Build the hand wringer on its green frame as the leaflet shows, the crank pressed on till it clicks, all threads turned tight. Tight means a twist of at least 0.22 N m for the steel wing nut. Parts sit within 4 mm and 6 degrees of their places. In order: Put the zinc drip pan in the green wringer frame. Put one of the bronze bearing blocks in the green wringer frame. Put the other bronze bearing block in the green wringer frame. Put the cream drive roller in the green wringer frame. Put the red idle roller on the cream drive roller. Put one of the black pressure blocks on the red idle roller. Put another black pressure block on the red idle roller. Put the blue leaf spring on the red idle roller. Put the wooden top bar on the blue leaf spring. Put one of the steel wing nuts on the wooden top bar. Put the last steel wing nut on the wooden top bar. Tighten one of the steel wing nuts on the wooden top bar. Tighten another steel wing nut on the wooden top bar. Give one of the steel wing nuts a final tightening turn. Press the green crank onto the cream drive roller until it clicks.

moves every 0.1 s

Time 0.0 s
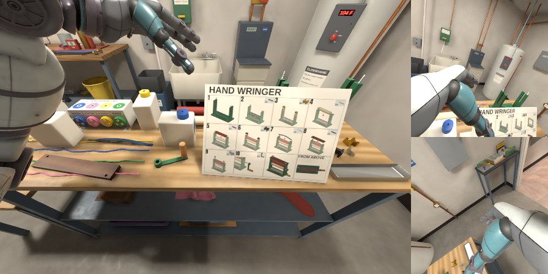C544 R638505266522566572571540442119t521486652i530630654m506630655e646492144 L491520343580559508499514401119t521513652i530370654m506370654e367574300

hold
R500498500 L500498500
R500495499e499495499 L500494499e501496500
R500490499e499490498 L500490499e502492499
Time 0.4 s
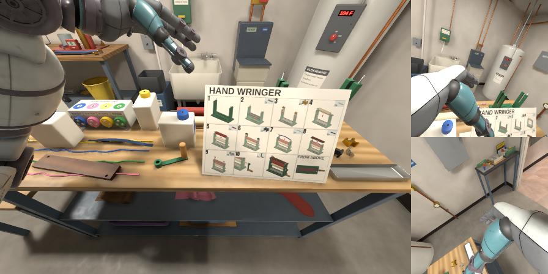C544 R638505266522566572571540442119t521486652i530630654m506630655e646493144 L492519343580559508499515401119t521513652i530370654m506370654e367574301

R500486499e500485498 L500486499e502488498
R500482499e500481499 L500482500e502484498
R500478500e500478499 L500478500e502480499
R500475500e499477500 L500475500e503478501
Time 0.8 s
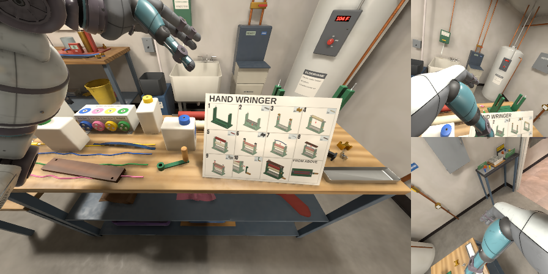C543 R639504268522565572571540442119t521486652i530630654m506630655e646493146 L492519345580559508499515401119t521513652i530370654m506370654e368575303

R500476500501500500500e500478500 L500475500e503479501
R500477500e500479499 L500477500501500500500e502480499
R500479500e500479500 L500479500e501481498
R500480500e500479500 L500479500e501481499
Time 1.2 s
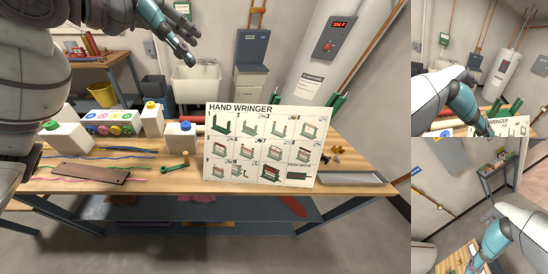C543 R639503270522565573571541443119t521486652i530630654m506630655e646492148 L492517347580559508499515401119t521513652i530370654m506370654e370575305

R500479500e500479500 L500479500e501480499
R500480500e501480500 L500480500e501480498
R500479500e501479500 L500479500e501480498
R500478499e500478500 L500477499e501479498
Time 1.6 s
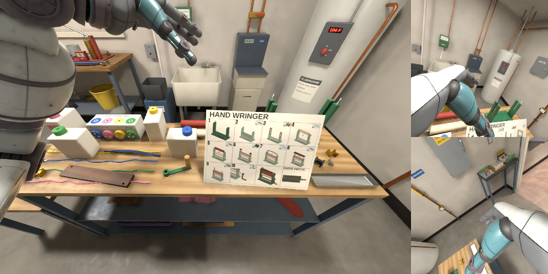C544 R639503272522565573571541443119t521486652i530630654m506630655e647492150 L493517349580559508499515401119t521513652i530370654m506370654e371576307

R500478499e500478499 L499478499e500479497
R500478500e501478499 L499478500e500479497
R499478500e501477499 L500477500e501478498
R499478500e500477499 L501477500e501477498
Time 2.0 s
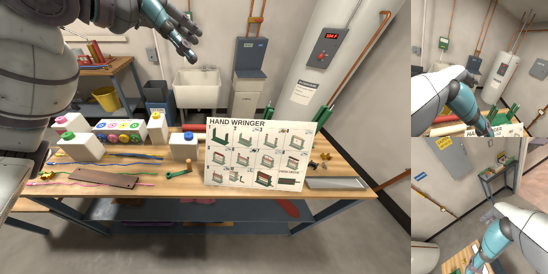C544 R640503275522565573571541443119t521486652i530630654m506630655e647492153 L493517352580559508499515401119t521513652i530370654m506370654e371576308

R500481499e501480499 L500480500e500480496
R500480499e501480498 L500480499e500480495
R500479499501500500500e501478498 L500478499501500500500e500479495
R500479499e501476498 L500479499e500478494
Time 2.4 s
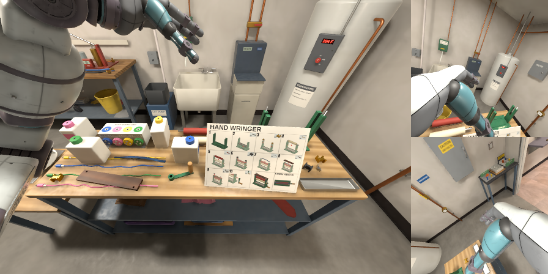C544 R640505278522564573571541443119t521486652i530630654m506630655e648493156 L493518355580559509499516401119t521513652i530370654m506370654e372577310

R500478500e501475499 L500478499e500477494
R500479500e502476499 L500479500e500478493
R500479500e502475499 L500479500e500478492
R500479500e501474498 L500479500e500478491
